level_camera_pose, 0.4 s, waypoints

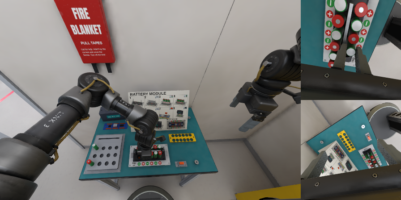R 344 336 253, 0 100 0, -25 0 -97, 110. L -20 637 216, 0 100 0, 4 0 -100, 20. Base. Head -2 45. Camera 711, 0 70 71, 100 0 0
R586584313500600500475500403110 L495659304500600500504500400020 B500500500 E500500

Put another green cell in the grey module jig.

L495661304500600500505500400010
